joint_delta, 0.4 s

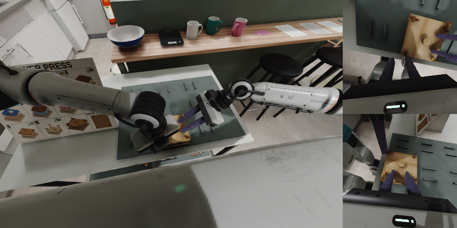R joints 59 64 -80 121 -82 48 -46, 355 -102 75, 0 66 -75, 100 0 0, 38. L joints 88 14 -101 122 -98 81 130, 275 8 79, 0 0 -100, 35 -94 0, 38. Torso joints 373. Base. Head -10 57. Camera 137 -13 529, 53 -10 -84, -18 -98 0

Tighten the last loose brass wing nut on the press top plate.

R499494493496485505508501 L513558495493515492433499 T496 B500500500 E500500
